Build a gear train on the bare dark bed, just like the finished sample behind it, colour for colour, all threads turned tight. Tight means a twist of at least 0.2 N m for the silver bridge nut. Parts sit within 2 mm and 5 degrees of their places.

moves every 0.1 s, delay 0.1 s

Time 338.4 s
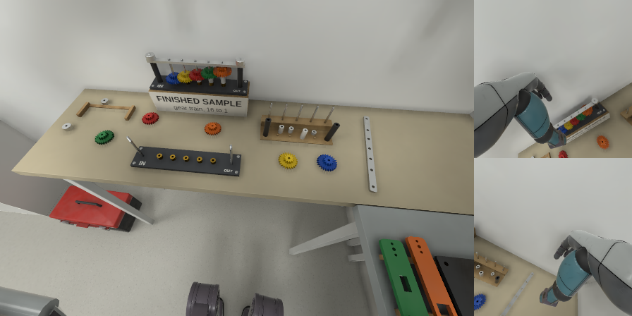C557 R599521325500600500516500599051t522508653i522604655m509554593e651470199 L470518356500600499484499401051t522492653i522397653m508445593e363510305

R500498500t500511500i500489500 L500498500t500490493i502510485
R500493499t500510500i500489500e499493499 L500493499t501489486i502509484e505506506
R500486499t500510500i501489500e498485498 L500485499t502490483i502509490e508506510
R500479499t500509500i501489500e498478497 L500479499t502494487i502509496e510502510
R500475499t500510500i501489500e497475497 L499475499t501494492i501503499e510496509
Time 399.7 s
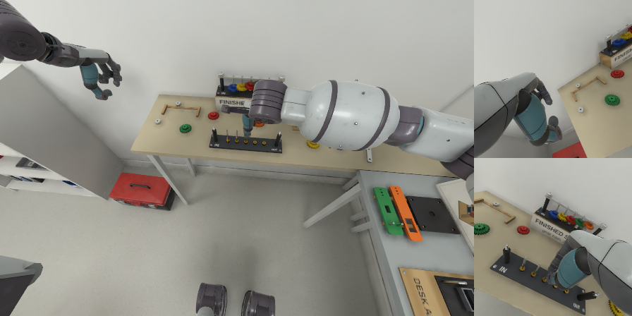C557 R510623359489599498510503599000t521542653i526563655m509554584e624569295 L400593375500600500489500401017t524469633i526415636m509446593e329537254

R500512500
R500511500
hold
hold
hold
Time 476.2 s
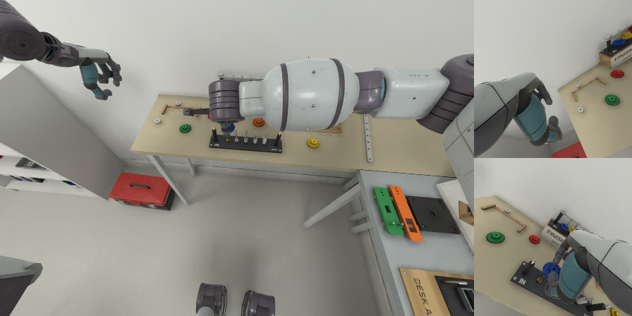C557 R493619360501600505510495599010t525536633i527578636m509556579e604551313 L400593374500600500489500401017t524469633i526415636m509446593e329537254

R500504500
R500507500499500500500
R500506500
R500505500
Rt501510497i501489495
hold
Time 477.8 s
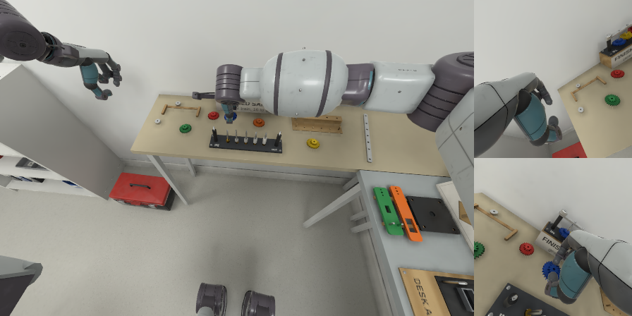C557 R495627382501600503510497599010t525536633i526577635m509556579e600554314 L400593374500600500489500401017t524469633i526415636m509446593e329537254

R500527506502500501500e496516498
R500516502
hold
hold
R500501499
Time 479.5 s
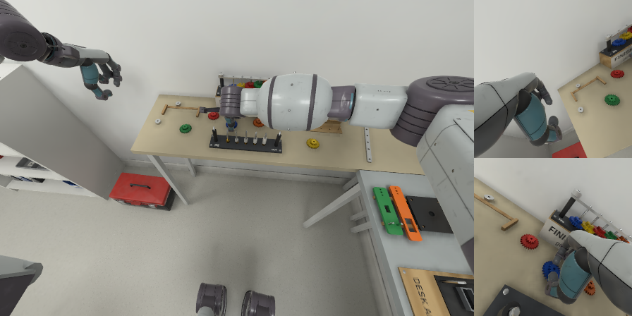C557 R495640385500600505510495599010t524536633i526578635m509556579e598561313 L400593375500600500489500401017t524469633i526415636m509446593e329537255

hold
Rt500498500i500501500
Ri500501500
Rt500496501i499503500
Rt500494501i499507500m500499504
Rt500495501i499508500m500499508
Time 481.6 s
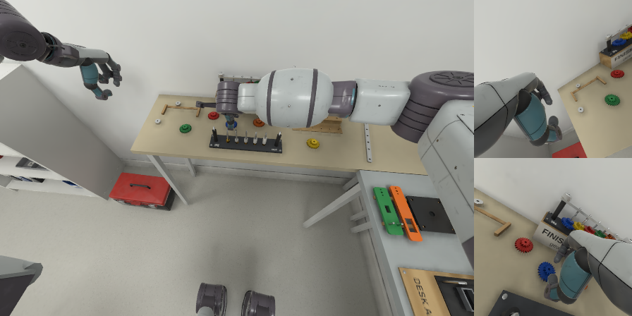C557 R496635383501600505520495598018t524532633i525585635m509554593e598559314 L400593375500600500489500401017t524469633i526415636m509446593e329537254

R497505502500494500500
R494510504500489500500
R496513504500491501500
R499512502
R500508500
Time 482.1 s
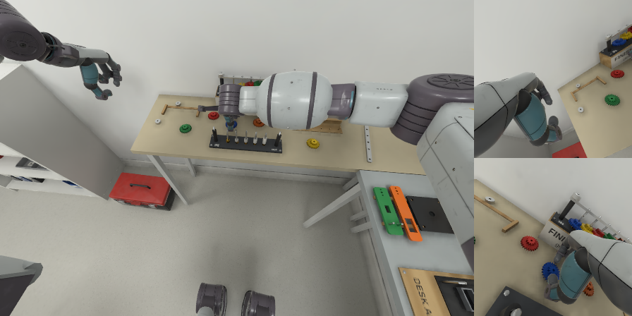C557 R495640385500600505509495599018t524532633i525585635m509554593e598561313 L400593375500600500489500401017t524469633i526415636m509446593e329537254

R500503500500500500500
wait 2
Rt500503500i500497500
Rt500505500i500495500
hold
Ri500495500
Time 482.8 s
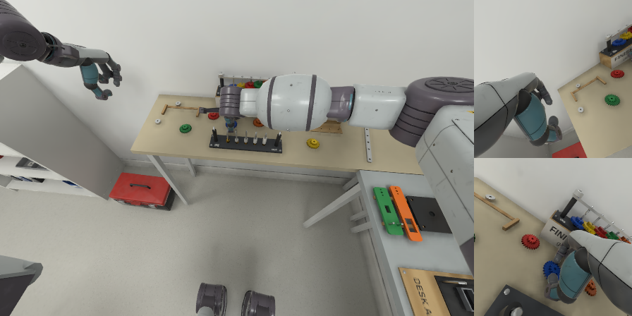C557 R495641385500600505509495599012t524535633i526581635m509554593e598561313 L400593375500600500489500401017t524469633i526415636m509446593e329537254

Ri500495500
Rt500499499i500498499
Rt501503498i501495497m500500497
Rt502508497i502492496m500499496
R500498500t501509497
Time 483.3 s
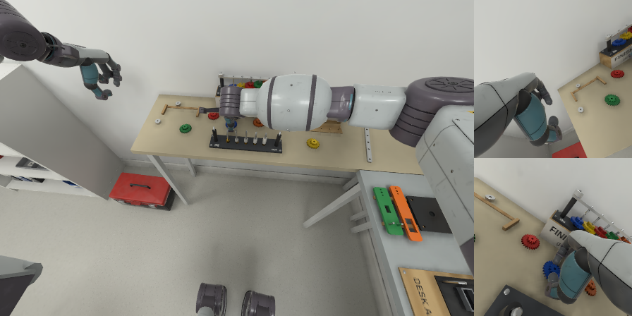C557 R495641385500600505509495599010t524536632i526578634m509554591e598561313 L400593375500600500489500401017t524469633i526415636m509446593e329537254

R500494500t501511497i502490497m500500496
R500489500i501490496m500500496e501491502
R500483500t501511496i501489496m500500496e502487502
R499475498m500500496e503485502
R499467495i502489495m500500496e505482501
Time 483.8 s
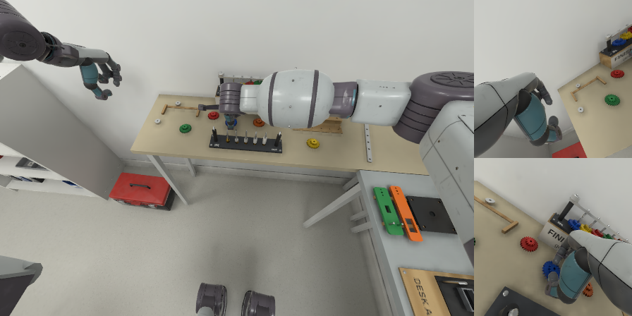C557 R495635385500600505509495599009t524536633i526577635m509554585e599557314 L400593375500600500489500401017t524469633i526415636m509446593e329537254

R498462487e506480501
R497460476m500500496e507479500
R496470464e508486498
R495481457e506492498
R495492458499501500500m500502499e503497499
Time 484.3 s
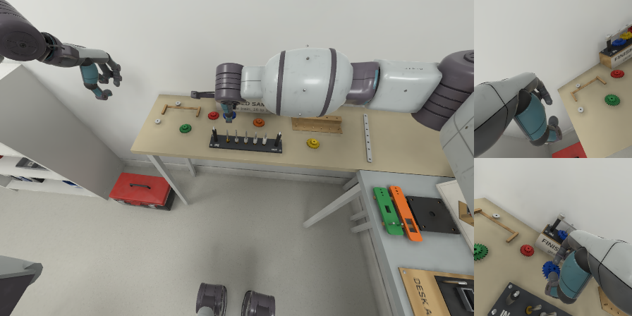C557 R494618373500600505509495599009t524536633i526577636m509554580e603549313 L400593375500600500489500401017t524469633i526415636m509446593e329537255

R495497464
R497499476
R498500488
hold
hold
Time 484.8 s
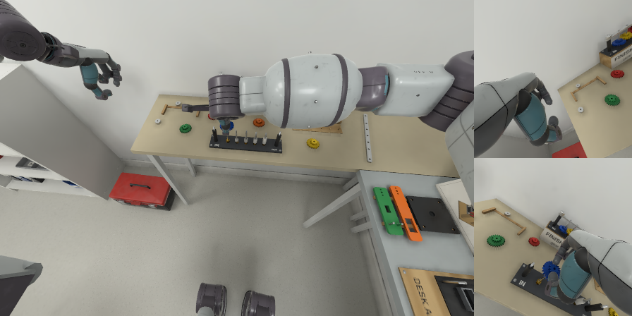C557 R492616360500600505510495599010t524536633i526577636m509556579e604549313 L400593375500600500489500401017t524469633i526415636m509446593e329537254

hold
R502506498
R503511497
R503510497
R501504499
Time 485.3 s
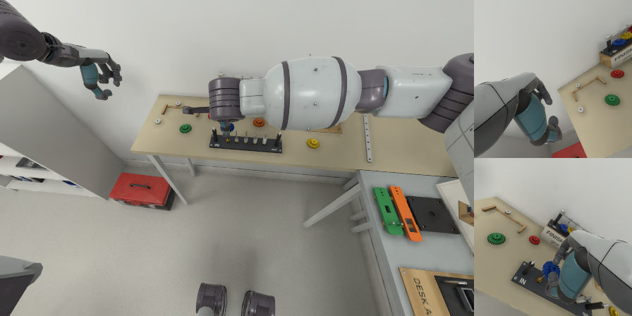C557 R493620359500600504510496599010t524536633i526577636m509556579e604551312 L400593375500600500489500401017t524469633i526415636m509446593e329537254

hold
hold
R500504500
R500507500
R500506500
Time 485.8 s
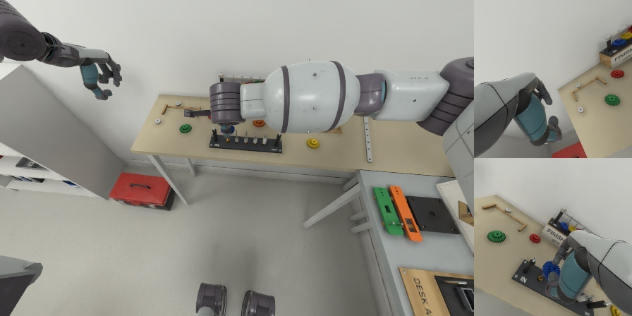C557 R493621359500600505510495599010t524536633i526577635m509556579e604552312 L400593375500600500489500401017t524469633i526415636m509446593e329537255

hold
R500504500500500500500
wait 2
R501503500
hold
R503498500e502494500
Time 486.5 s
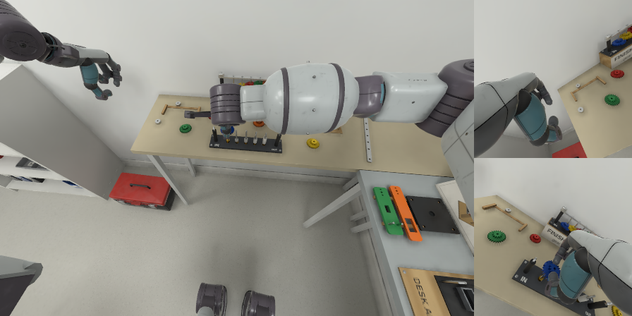C557 R493621359500600505510495599010t524536633i526577635m509556579e604553312 L400593375500600500489500401017t524469633i526415636m509446593e329537255

R506487500e505488499
R514481500e513486495
R526484498e525488488
R532491498e529492484
R531495499e528495483
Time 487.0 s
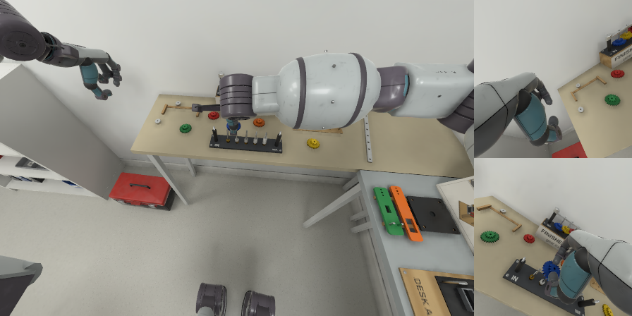C557 R504614358500600505510495599010t524536633i526577635m509556579e613547308 L400593375500600500489500401017t524469633i526415636m509446593e329537254

R521498499e519497488
hold
R501500500
hold
hold
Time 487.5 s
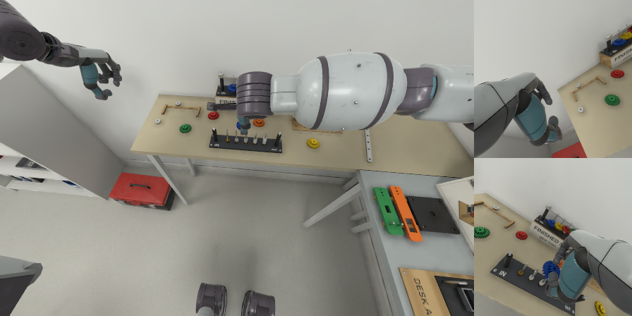C557 R508614358500600505510495599010t524536633i526577635m509556579e618546305 L400593374500600500489500401017t524469633i526415636m509446593e329537254

R488501501
R476502503
R466506504e469505518
R466509504e469505517
R474511502
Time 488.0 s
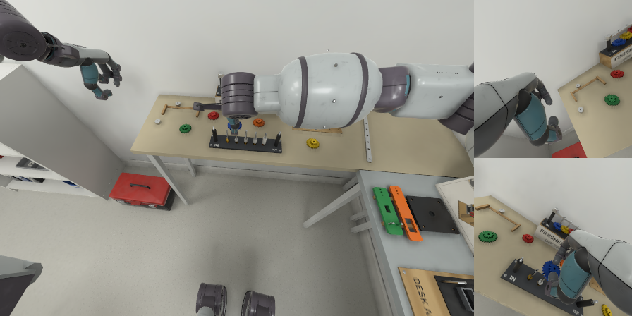C557 R496616359500600505510496599010t524536633i526577635m509556579e607549311 L400593375500600500489500401017t524469633i526415636m509446593e329537254

R486513501
R496508500
R500504500
hold
hold
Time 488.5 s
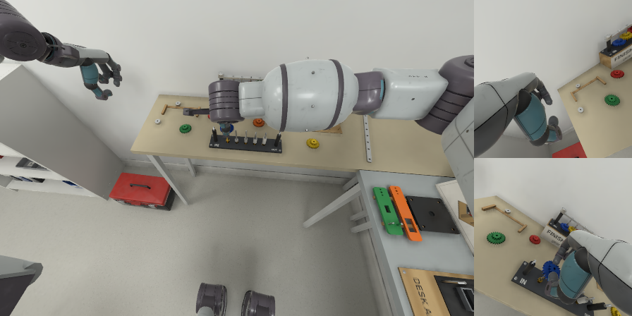C557 R492620360500600505510495599010t524536633i526577635m509556579e603551313 L400593375500600500489500401017t524469633i526415636m509446593e329537255

R499504500
R500507499
R500506499
hold
hold
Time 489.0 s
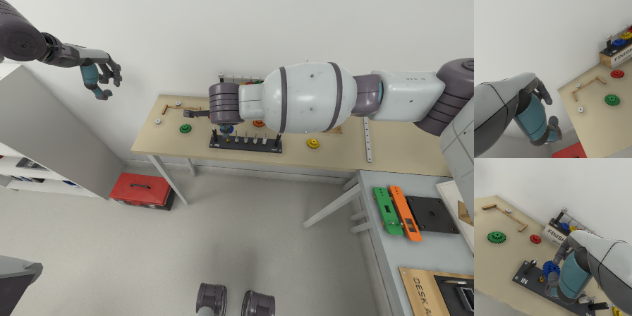C557 R492621360500600505510495599010t524536633i526577635m509556579e603552313 L400593375500600500489500401017t524469633i526415636m509446593e329537255

hold
R501491503e501492501
R502481508e501486502
R503485524e500488502
R504501537t501508497i501492496m500500499e498498501
R505516544t501507498i501494497e495506501
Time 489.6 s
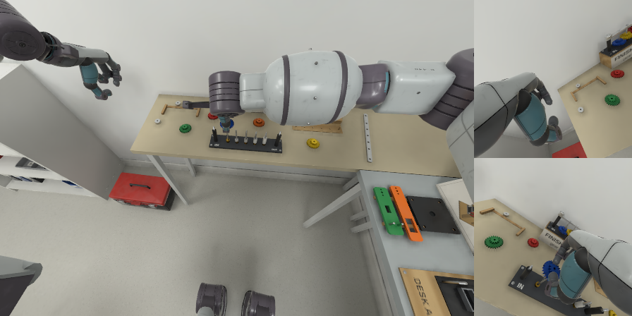C557 R493617368500600505510495599010t524536633i526577635m509556579e603549314 L400593375500600500489500401017t524469633i526415636m509446593e329537255

R506526542t501508497i501492497e494512501
R505534533t501509497i502491496e494517501
R504537525t501510496e494520500
R502535514t501511496i502489495e495519499
R501529507e496515498
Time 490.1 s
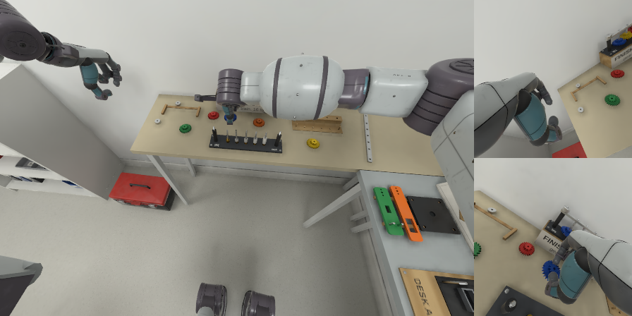C557 R495632384500600504510496599010t524536633i527577636m509556578e599556314 L400593374500600500489500401017t524469633i526415636m509446593e329536254

R500517502
R500506500
hold
R500500499501500500500
hold
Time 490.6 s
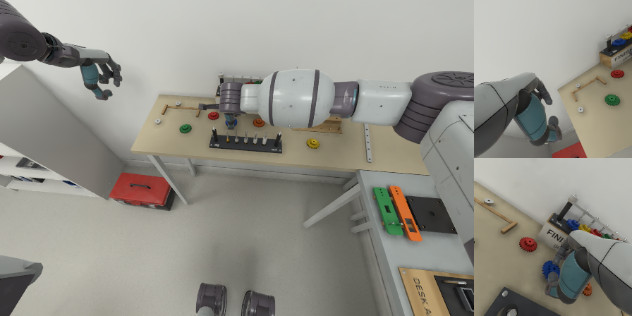C557 R495637385500600505510495599010t524536633i526577635m509556578e599559314 L400593375500600500489500401017t524469633i526415636m509446593e329537255

hold
R500504500
R500507500
R500509500
R500508500
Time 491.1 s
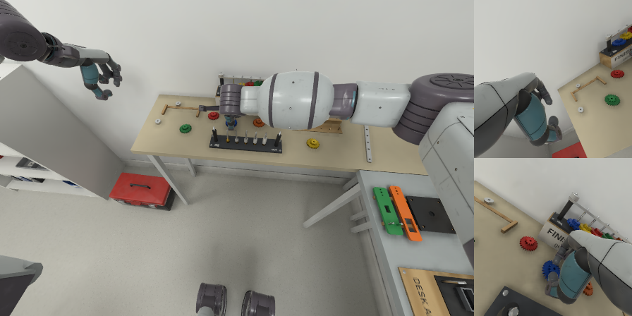C557 R495639385500600505510495599010t524536633i526577635m509556578e599561313 L400593375500600500489500401017t524469633i526415636m509446593e329537255

R500506500
hold
hold
Rt501506498i501494497
Rt501500500i500499500
Rt500499500i500501500
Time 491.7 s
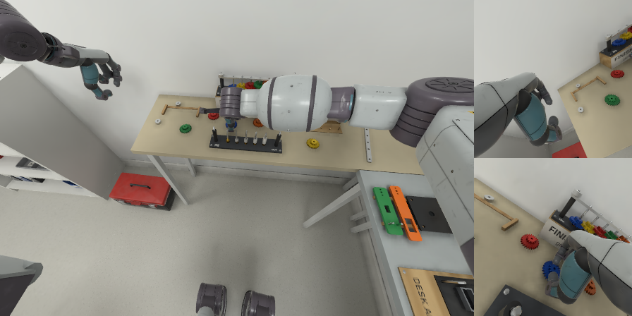C557 R495641385500600505510495599011t524536633i526578636m509556578e598561313 L400593375500600500489500401017t524469633i526415636m509446593e329537255

Rt500499500
Rt500499500i500501500
Rt500498500i500501500
Rt500494502i499506500m500500501
Rt500493502i499508500m500499507
Rt500494501i499508500
Rt500495500i500502500m500500507
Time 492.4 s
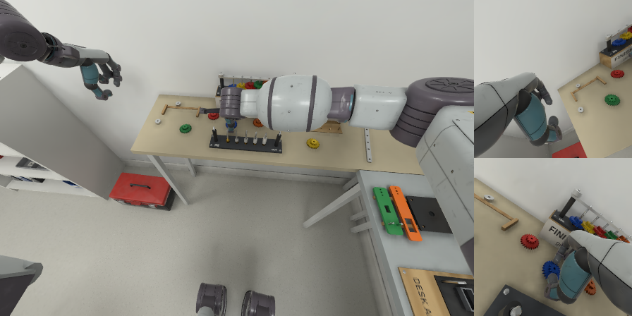C557 R495641385500600505510495599020t524530634i525586636m509555584e598561313 L400593375500600500489500401017t524469633i526415636m509446593e329537255

Ri500499500m500500507
Rt500498500m500500507
Rt500499500
Rt500501500m500500503
hold
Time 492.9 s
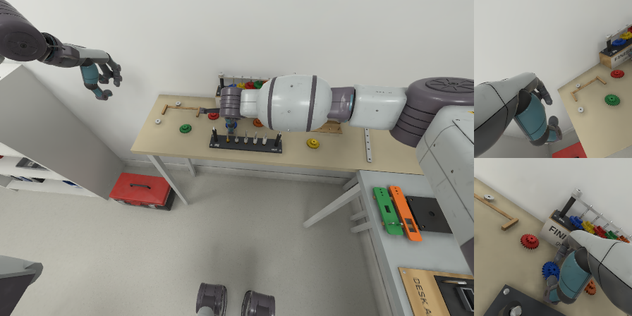C557 R495641385500600505510495599022t524528633i525585635m509555592e598561313 L400593375500600500489500401017t524469633i526415636m509446593e329537255

hold
R500500499500499500500
R499500498i500499499
R498501498499499500500t500502500i500497499m500500499
Rt501504499i501495498m500499496
hold
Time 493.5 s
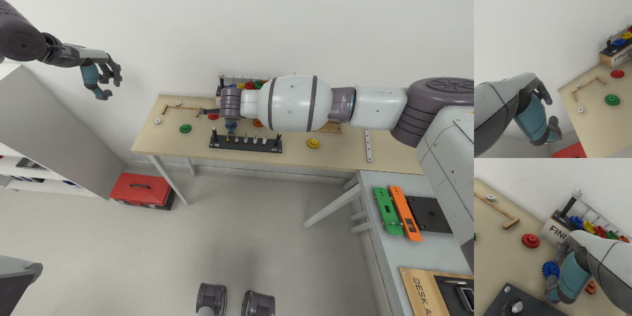C557 R495641384500600504509496600019t524530633i526584635m509555592e598561313 L400593375500600500489500401017t524469633i526415636m509446593e329537255

R500500500t500501500i500502501m500500502
Rt500498501i500502501
Rt500502501i500498501
R498500499t500504501
Ri500496500
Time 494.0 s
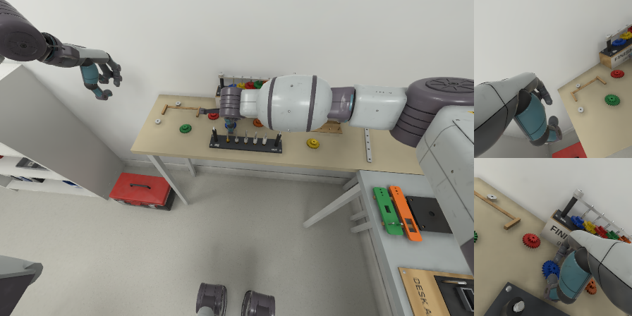C557 R495641384500600504509496600014t524533633i526580635m509554593e598561313 L400593375500600500489500401017t524469633i526415636m509446593e329537255

Rt500504500i501496500
Ri500501500
R500501500t500501499i500498499m500500499
Rt501504497i501494497m500500496
Rt501508496i502489495
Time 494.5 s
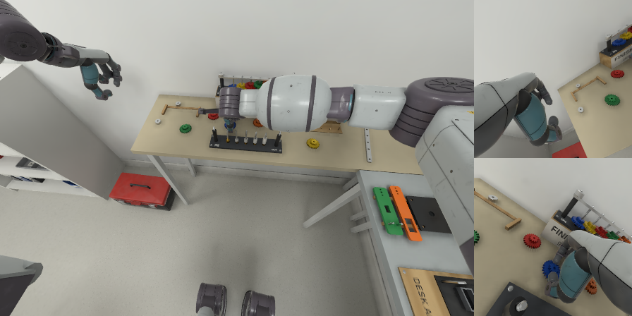C557 R494641384500600504509496600011t524536633i526580635m509554593e598562313 L400593375500600500489500401017t524469633i526415636m509446593e329537255

Ri502490496m500500496
Rt501510497i502490496m500500496
R500498500m500500496
R500494500m500500496
R500488500i501490496m500500496e501491502
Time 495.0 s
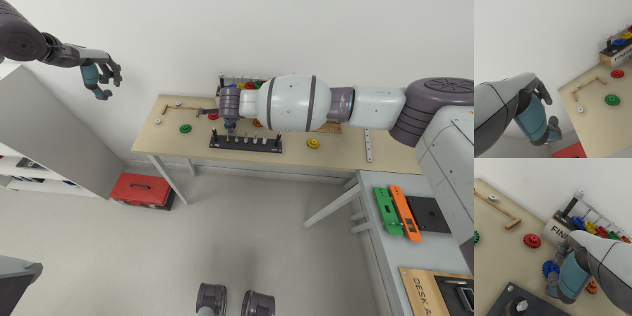C557 R494640383500600504509496600010t525536633i527577635m509555586e598561313 L400593375500600500489500401017t524469633i526415636m509446593e329537255

R500483500e501488503
R499475498m500500496e503485502
R499467496e503482502
R498461488e506479501
R498462477m500501498e507480500
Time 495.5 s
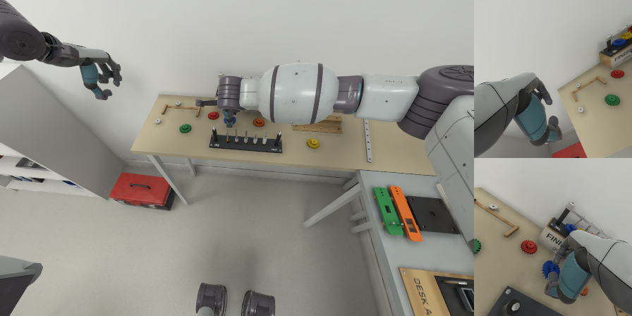C557 R494628382500600505509495600010t525536633i526577635m509555581e600553314 L400593375500600500489500401017t524469633i526415636m509446593e329537254

R497470466500501500500e508486498
R496482459e507493498
R496493459e504499498
R497498465e502501499
R498498478
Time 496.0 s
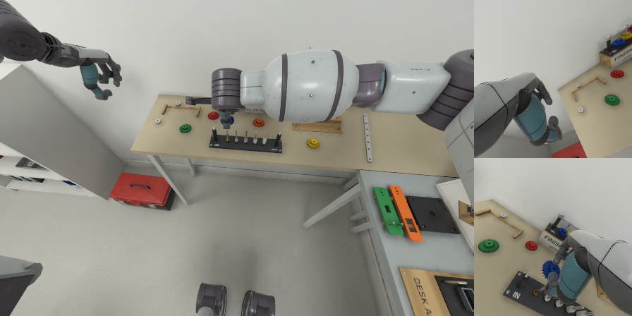C557 R492617364499600506510495599010t525536633i526577635m509556579e604549313 L400593375500600500489500401017t524469633i526415636m509446593e329537255

R499501489
hold
hold
R500501500
R501506500
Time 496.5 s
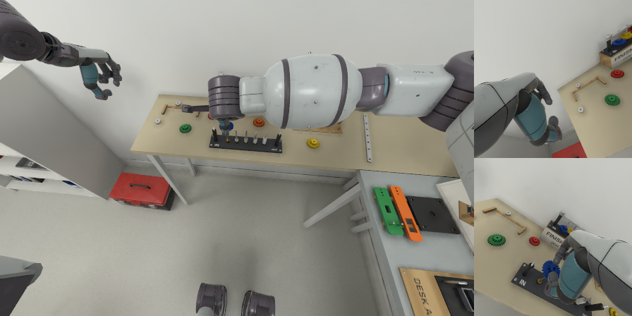C557 R492617360500600505510495599010t525536633i526577635m509556579e604549313 L400593374500600500489500401017t524469633i526415636m509446593e329537254

R502510499
R502509499
hold
hold
hold
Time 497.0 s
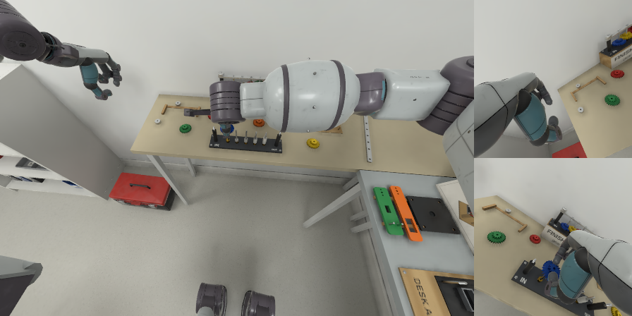C557 R493620359500600505510495599010t525536633i526577635m509556579e604551312 L400593374500600500489500401017t524469633i526415636m509446593e329537254

R499504500
R500507501
R500506500
hold
hold
R500500500
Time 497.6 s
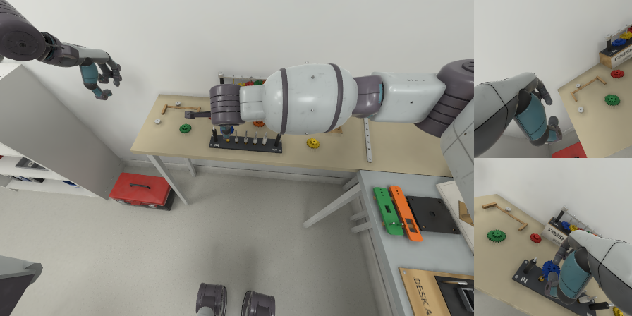C557 R492622359500600505510495599010t525536633i526577635m509556579e604553312 L400593374500600500489500401017t524469633i526415636m509446593e329537254

R500502500
R500511501e499503500
R500521501e497507500
R500527501
R500528500
R500524500
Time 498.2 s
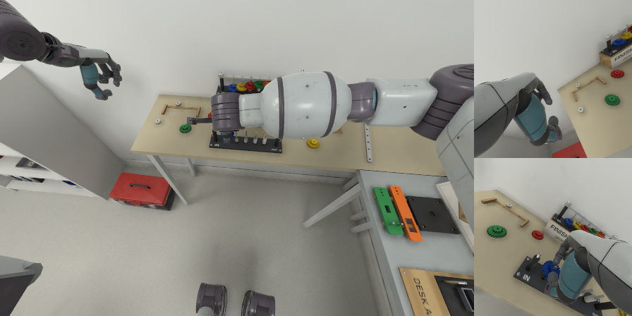C557 R492630360500600504510496599010t525536633i526577635m509556579e603558312 L400593375500600500489500401017t524469633i526415636m509446593e329537254

R500517500
R500508500
R500503500
hold
hold
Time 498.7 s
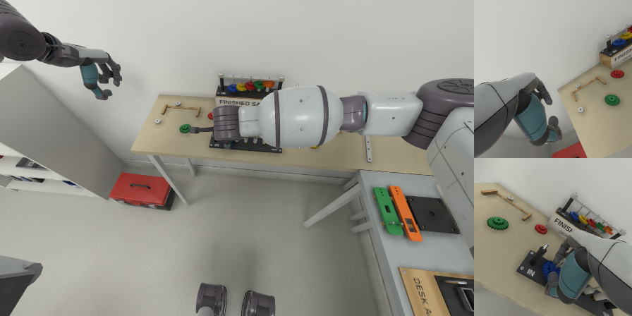C557 R492636360500600505510495599010t525536633i526577635m509556579e603561311 L400593375500600500489500401017t524469633i526415636m509446593e329537255

Rt500505498i501495498
Rt501500500i500499500
Rt500499500i500501500
hold
Rt500498500i500501500
Rt500498500i500501500
Rt500494501i499505500
Ri499506500
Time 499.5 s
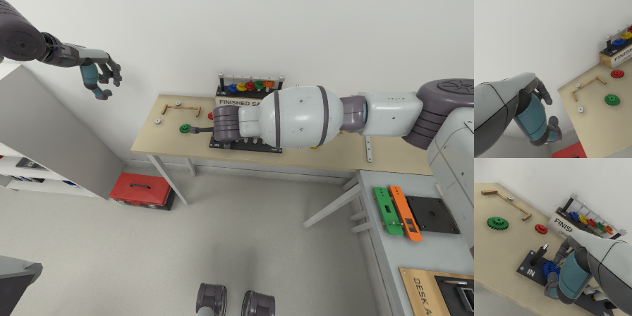C557 R492636360500600505510495599013t525534633i526579635m509556579e603561311 L400593375500600500489500401017t524469633i526415636m509446593e329537254

Rt500495500
Ri500503500
R500493500i500502500e500492502
R500478500t500502501m500499514e502484503
R500461501t499501500i500498500m500499513e504477503
